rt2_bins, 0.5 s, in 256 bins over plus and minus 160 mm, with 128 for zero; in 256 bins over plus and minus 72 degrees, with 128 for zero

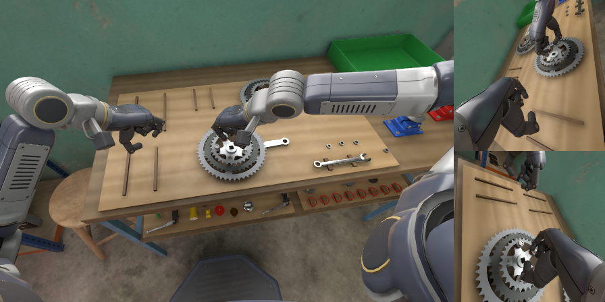R 445 -72 66, -2 -2 -100, 67 74 -3, 12, tips 17 27 107, 17 66 107, 7 43 74, -10 40 66, -21 39 60. L 451 145 100, 0 0 -100, -64 77 0, 19, tips 17 -23 106, 17 -71 108, 6 -44 74, -10 -40 66, -21 -39 60. Base. Camera 104 -10 537, 55 -8 -83, -15 -99 0

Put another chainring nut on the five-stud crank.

0 124 40 128 129 128 119 221 128 128 128 128 128 128 128 128 128 128 128 128 128 128 128 128 128 128 128 128 128 204 128 128 128 128 128 128 128 128 128 128 128 128 128 128 128 128 128 128
